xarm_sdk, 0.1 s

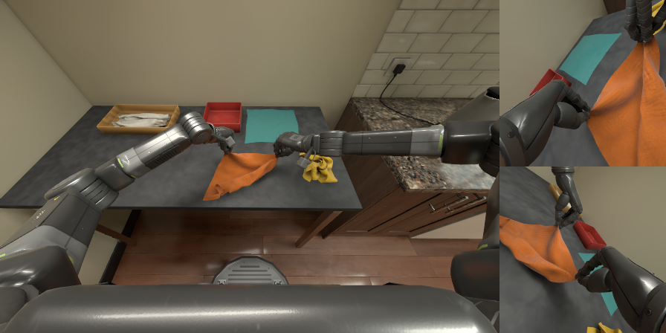R 502 -114 97, 19 20 -96, 68 68 28, 0, tips 12 46 123, 21 47 125, 9 54 128, -13 47 122, -28 49 109. L 536 88 86, 3 -2 -100, -89 46 -4, 0, tips 16 -39 124, 22 -50 126, 4 -47 125, -13 -47 122, -28 -49 109. Base. Head 0 53. Camera 69 -1 593, 60 0 -80, 0 -100 0
right.set_servo_cartesian([502.0, -114.4, 96.6, 163.9, -0.1, 135.2])
right.set_gripper_position(0)
right.move_thumb(11.6, 45.6, 123.4)
right.move_index(21.4, 47.4, 124.7)
right.move_middle(8.6, 53.7, 127.6)
right.move_ring(-12.6, 47.3, 121.7)
right.move_little(-27.6, 49.3, 108.7)
left.set_servo_cartesian([535.8, 88.3, 86.5, -177.8, -0.1, -117.5])
left.set_gripper_position(0)
left.move_thumb(15.6, -39.0, 124.4)
left.move_index(21.5, -50.2, 125.6)
left.move_middle(3.6, -47.0, 124.7)
left.move_ring(-12.6, -47.2, 121.9)
left.move_little(-27.6, -49.0, 109.2)
base.move(0.0, 0.0, 0.0)
head.move(0.0, 52.6)

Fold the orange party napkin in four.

right.set_servo_cartesian([508.8, -111.7, 122.4, 164.6, -0.2, 138.2])
right.set_gripper_position(4)
right.move_thumb(19.9, 77.6, 105.7)
right.move_index(18.6, 29.2, 115.0)
right.move_middle(5.1, 39.1, 119.5)
right.move_ring(-12.6, 47.8, 121.7)
right.move_little(-27.1, 49.5, 109.6)
left.set_servo_cartesian([537.2, 97.0, 117.3, -177.0, 0.3, -114.0])
left.move_thumb(19.3, -73.9, 105.8)
left.move_index(18.7, -30.1, 115.7)
left.move_middle(5.0, -38.2, 119.6)
left.move_ring(-12.6, -47.0, 121.1)
left.move_little(-27.3, -49.1, 109.2)
